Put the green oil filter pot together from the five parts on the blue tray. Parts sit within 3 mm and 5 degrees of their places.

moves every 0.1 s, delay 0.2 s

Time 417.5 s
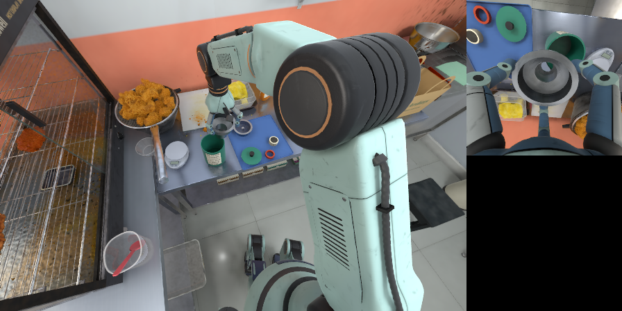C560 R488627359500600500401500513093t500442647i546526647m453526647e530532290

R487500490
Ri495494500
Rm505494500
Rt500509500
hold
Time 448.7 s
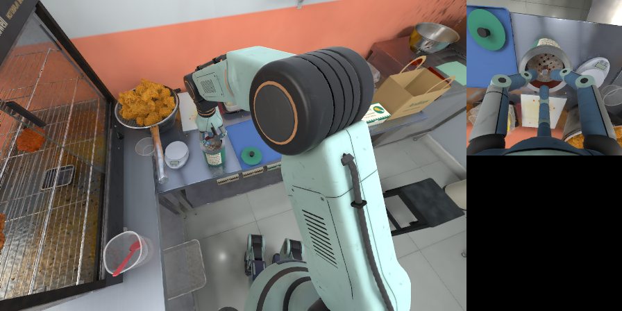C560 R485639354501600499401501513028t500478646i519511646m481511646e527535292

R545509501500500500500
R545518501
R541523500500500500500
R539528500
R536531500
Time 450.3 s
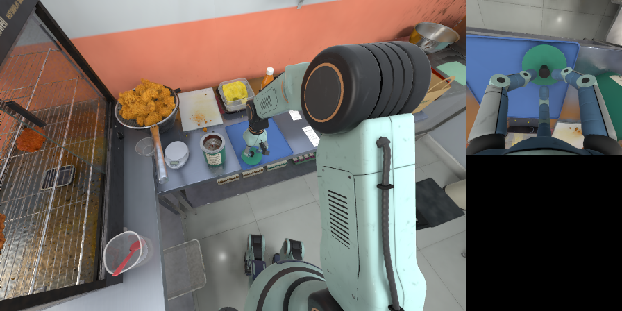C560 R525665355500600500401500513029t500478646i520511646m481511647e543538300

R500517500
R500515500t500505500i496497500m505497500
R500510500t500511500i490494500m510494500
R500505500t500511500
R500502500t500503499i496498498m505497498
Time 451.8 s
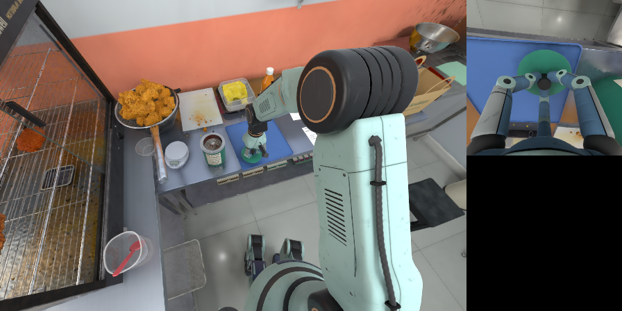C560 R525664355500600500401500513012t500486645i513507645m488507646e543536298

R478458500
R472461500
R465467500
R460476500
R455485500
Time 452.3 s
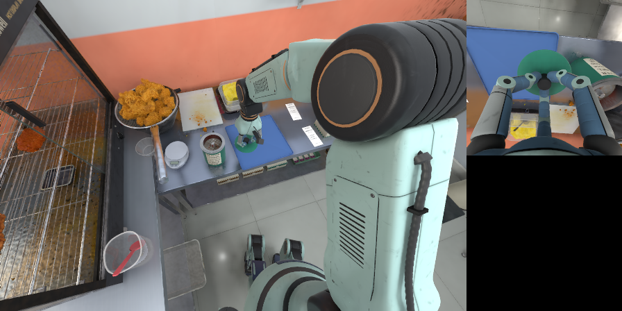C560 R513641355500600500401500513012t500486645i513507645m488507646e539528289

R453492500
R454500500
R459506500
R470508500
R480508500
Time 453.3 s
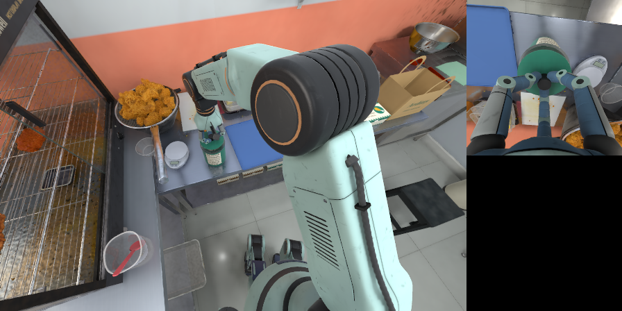C560 R482640354500600500401500513012t500486645i513507645m488507646e525535292

R500508499
R500508500t500508496i490495495m510493494
R500507500t500503499i496498499m504498499
R500504500t500499500i501500500m499501500
Rt500497500i503501500m498501500
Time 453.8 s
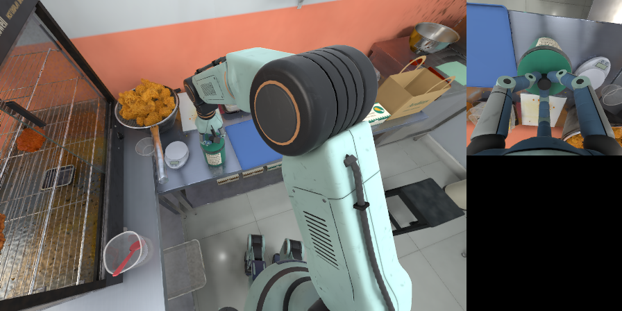C560 R482643354500600502401500513013t500486645i513507645m487507646e525536292

Rt500495500i504502500m496502500
Rt500493500i506504500m494503500
Rm495503500
Rt500497501i503502501
Rt500493501i506504501m494504501
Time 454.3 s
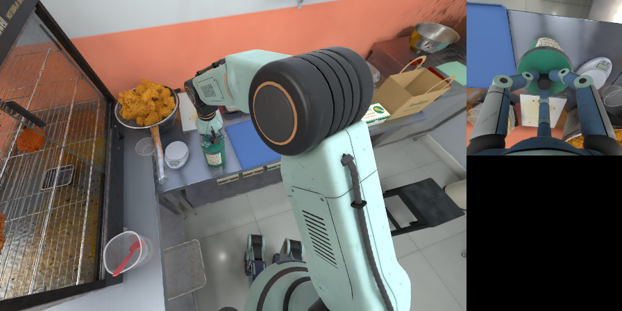C560 R482644354500600502401500513025t500479646i518510646m482510646e525536293

R500497500t500482501i515509501m484509501
R500491500t500481500i519511500m483509500
R500479500i513508500
R500467500
R500457500i501501500m498502500
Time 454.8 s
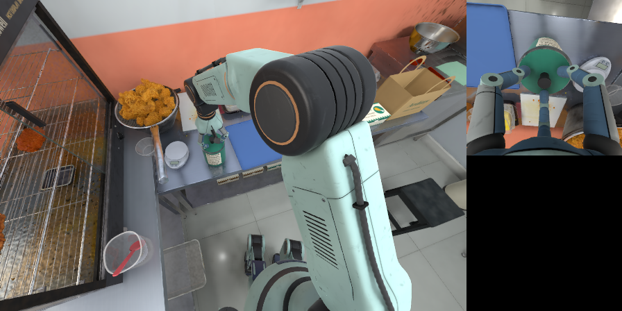C560 R482641354500600502401500513063t500460647i534520647m466519647e526534291

R500454500
R500459500
R500470500
R500483501
hold
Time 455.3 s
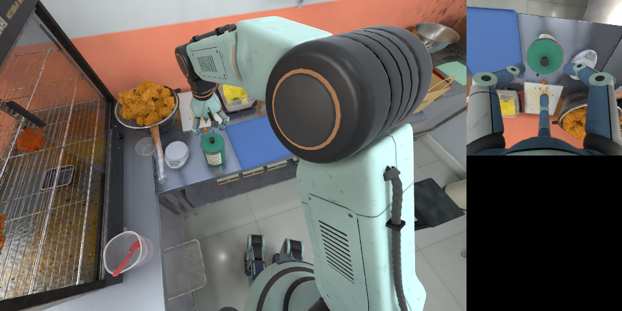C560 R482619354500600502401500513070t500457647i537522647m463522647e529528285

hold
hold
hold
hold
hold
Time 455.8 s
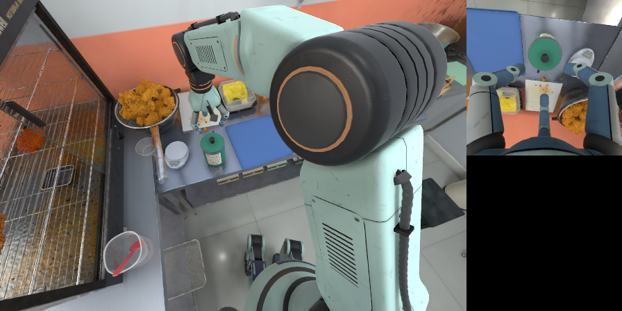C560 R482617354500600502401500513070t500457647i537522647m463522647e529527285

hold
hold
hold
hold
hold
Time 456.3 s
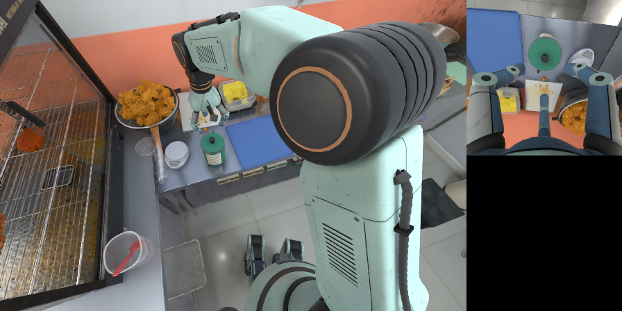C560 R482617354500600502401500513070t500457647i537522647m463522647e529527285

hold
hold
hold
hold
hold
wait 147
done
